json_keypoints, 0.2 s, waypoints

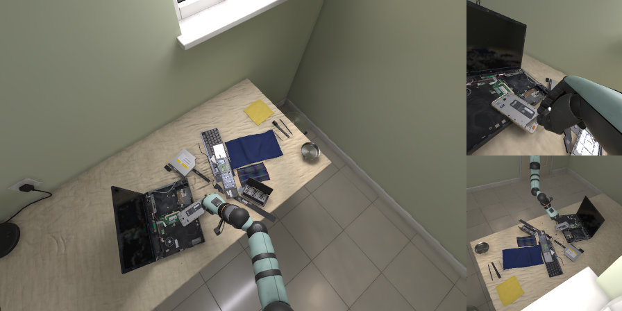R 399 9 879, 11 29 -95, 98 12 15, 0, tips 15 38 124, 21 54 125, 5 51 124, -12 43 55, -28 40 51. Base. Camera 246 -34 1777, 30 -22 -93, -59 -81 0
{"arm": {"points": [385.7, -25.8, 993.5, 389.5, 7.9, 877.9, 409.1, 10.3, 881.0], "thumb": [14.7, 38.5, 123.7], "index": [21.0, 53.5, 125.3], "middle": [5.0, 50.9, 124.0], "ring": [-11.8, 42.9, 55.3], "little": [-27.7, 39.9, 50.8]}, "base": [0.0, 0.0, 0.000]}

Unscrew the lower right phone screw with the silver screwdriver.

{"arm": {"points": [385.1, -21.1, 995.4, 390.2, 10.8, 879.4, 409.9, 7.7, 881.2], "thumb": [15.9, 52.4, 118.9], "index": [20.0, 41.9, 120.6], "middle": [5.0, 47.2, 122.0], "ring": [-11.6, 42.1, 55.8], "little": [-27.5, 39.9, 50.7]}}
